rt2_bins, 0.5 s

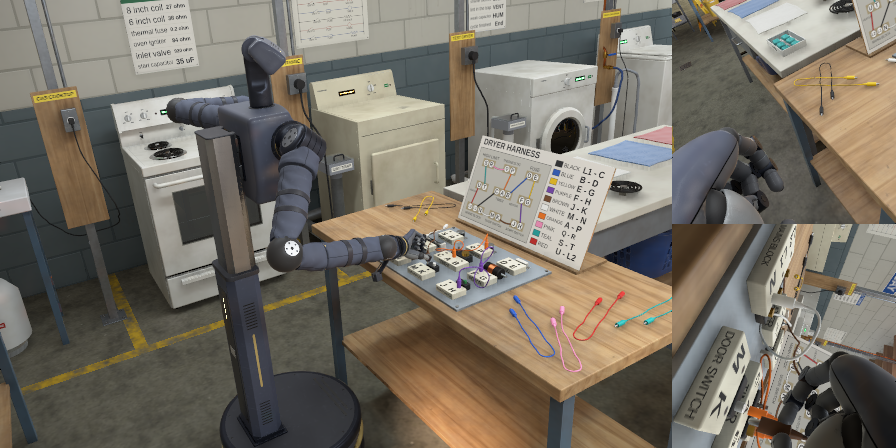R 394 -369 70, 84 -29 -46, 35 94 4, 1, tips 18 34 106, 20 56 108, 7 45 62, -11 43 55, -22 43 50. L 319 432 271, -6 -33 -94, -99 17 0, 13, tips 17 -27 106, 18 -67 108, 6 -44 74, -10 -40 66, -21 -39 60. Base. Camera -594 -1679 865, 42 82 -38, 87 -48 -8

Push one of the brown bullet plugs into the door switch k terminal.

0 129 129 119 130 127 128 255 128 128 128 128 128 128 128 128 128 128 128 128 128 128 128 128 128 128 128 128 128 219 128 128 128 128 128 128 128 128 128 128 128 128 128 128 128 128 128 128
